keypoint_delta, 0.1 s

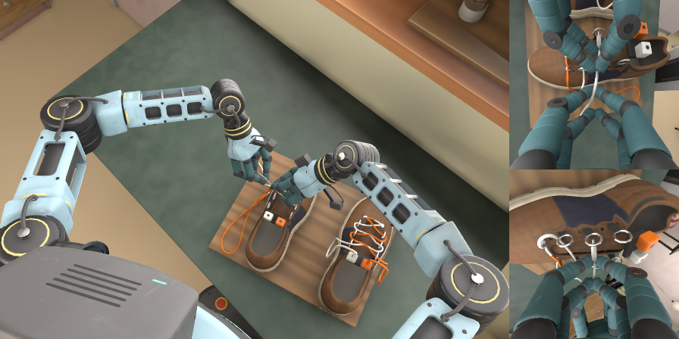R 9 891 313, -66 75 -2, -50 -45 -74, 0, tips 19 -8 131, 19 9 131, -19 4 133, -19 -7 132. L -49 902 355, 24 86 -45, -56 -26 -79, 0, tips 18 5 132, 19 -6 133, -19 -4 132, -19 8 132. Base. Camera 1025, -6 92 38, 100 6 0

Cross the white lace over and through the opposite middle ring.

R511502493497497496502501502t500507497i500490496m500486493r500513494 L510502491t500494498i500510496m500508497r500491497 B500500500
